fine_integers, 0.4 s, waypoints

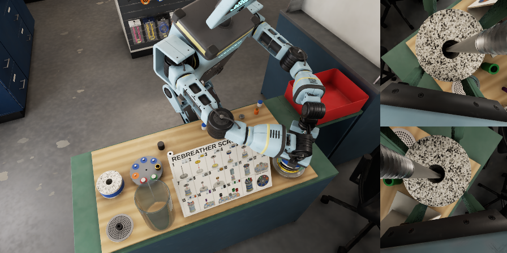R 642 -149 107, -6 22 -97, 97 25 0, 79. L 616 -47 105, 5 -21 -98, -97 -26 0, 82. Base. Camera 737 -823 1084, -46 43 -78, 73 69 -5
64219,-14861,10740,-18125,-23321,-2016,7913,61590,-4724,10515,23735,-18244,2621,8191,0,0,0

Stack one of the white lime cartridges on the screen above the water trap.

64136,-14379,10681,-17960,-23360,-2108,7419,61729,-5116,10660,23778,-18203,2825,7759,2,-3,2
